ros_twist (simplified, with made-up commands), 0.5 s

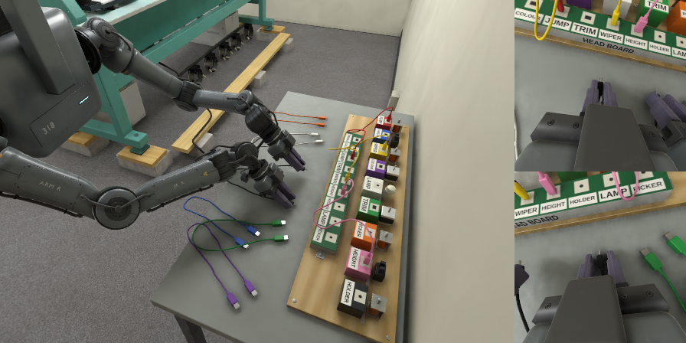R 679 82 18, 70 -8 -71, -12 -99 0, 27. L 690 220 47, 70 -8 -71, -11 -99 0, 12. Base. Camera 732 -534 734, -17 70 -69, 97 24 0

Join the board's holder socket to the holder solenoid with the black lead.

right_twist: {linear: {x: -0.001, y: -0.001, z: 0.000}, angular: {x: 0.00, y: 0.00, z: 0.00}}
right_gripper: {position: 0.000}
left_twist: {linear: {x: 0.000, y: 0.000, z: 0.000}, angular: {x: 0.00, y: 0.00, z: 0.00}}
left_gripper: {position: 0.000}
cmd_vel: {linear: {x: 0.000, y: 0.000}, angular: {z: 0.000}}
